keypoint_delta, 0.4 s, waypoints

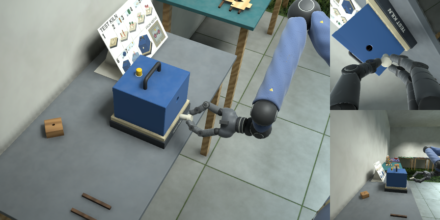R 166 1197 1081, -88 27 39, -12 67 -74, 18, tips 0 -20 176, 15 22 178, -15 20 178. Base. Camera 2164, 3 73 68, 100 -5 0

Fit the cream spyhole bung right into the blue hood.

R536530548498443499493428526t500519492i500482493m500483494 B500500500
